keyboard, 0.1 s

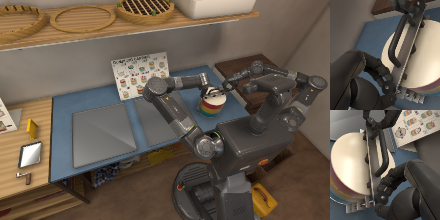R 483 792 840, 0 100 0, -97 0 24, 19, tips 14 30 124, 24 63 125, 6 64 125, -10 43 56, -22 42 51. L 293 792 779, -1 100 0, -41 -1 -91, 18, tips 17 -30 124, 25 -64 125, 5 -63 125, -10 -42 56, -22 -42 51. Base. Camera 985, 4 78 63, 100 -5 0

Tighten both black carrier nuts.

R> r3 q3 z2 thumb 0 -1 0 L> r3 e3 z2
